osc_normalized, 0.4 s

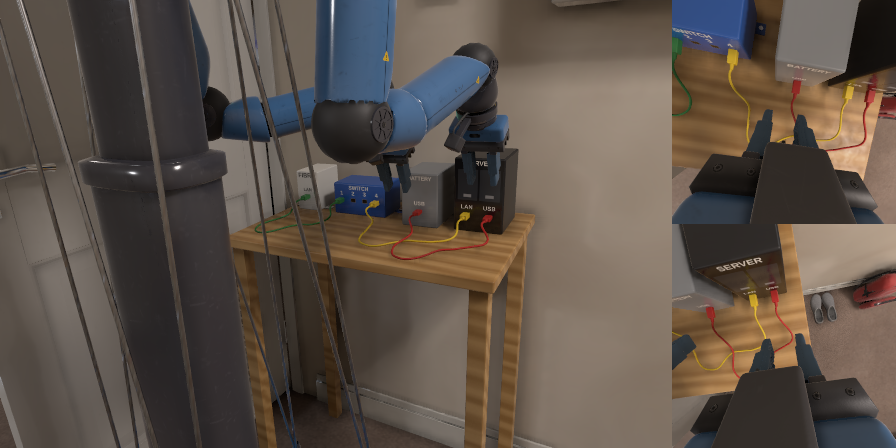R 417 -261 157, 41 0 -91, 1 -100 0, 33. L 445 -68 121, 41 -1 -91, 0 -100 1, 33. Base. Camera -493 -494 369, 80 51 -31, 52 -85 -6

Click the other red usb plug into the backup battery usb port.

[-0.070, 0.033, 0.072, 0.000, 0.000, 0.000, 0.31, -0.227, 0.256, 0.263, 0.000, 0.000, 0.000, 0.31, 0.000, 0.000, 0.000]
